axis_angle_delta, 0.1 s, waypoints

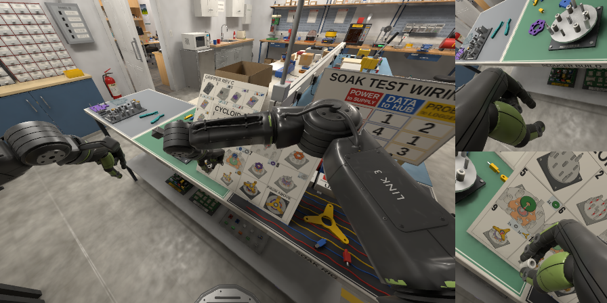R 471 68 1003, -1 0 -100, 87 -49 -1, 7, tips 15 37 124, 24 57 126, 6 60 125, -10 43 56, -22 42 51. L 434 346 1030, 1 0 -100, -99 -13 -1, 12, tips 15 -28 125, 15 -66 126, 6 -44 74, -10 -40 66, -21 -39 59. Base. Head 0 41. Camera 107 2 1400, 75 0 -66, 0 -100 0

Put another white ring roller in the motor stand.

right position: -0.1 0.1 0.0; rotation: -0.22 0.05 -0.97 0.5; gripper: 0.0; thumb: 0.1 1.0 -0.3; index: -0.1 -0.5 -0.2; middle: 0.0 -0.5 -0.2; ring: 0.0 0.0 0.0; little: 0.0 0.0 0.0
left position: -0.1 0.0 0.1; rotation: -0.62 -0.44 -0.65 0.4; gripper: 1.1; thumb: 0.0 0.0 0.0; index: 0.0 0.0 0.0; middle: 0.0 0.0 -0.1; ring: 0.0 0.0 0.0; little: 0.0 0.0 0.0
base: 4.7 9.5 0.2
head: 0.1 -0.1
